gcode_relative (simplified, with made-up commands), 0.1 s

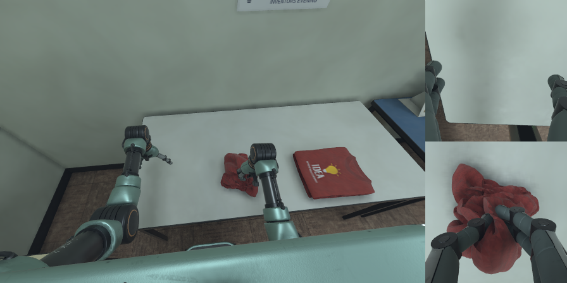R 430 -191 150, 8 8 -99, 1 100 8, 2, tips 0 -10 146, 12 6 147, -12 11 148. L 544 238 140, 0 0 -100, 0 -100 0, 126, tips 0 75 145, 12 -74 147, -12 -74 147. Base. Head -6 54. Camera 126 -7 879, 58 -6 -81, -10 -100 0

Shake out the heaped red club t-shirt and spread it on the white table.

T1 G91 G1 X5.8 Y2.3 Z14.1 A1.9 B-1.6 C0.0 S0.0
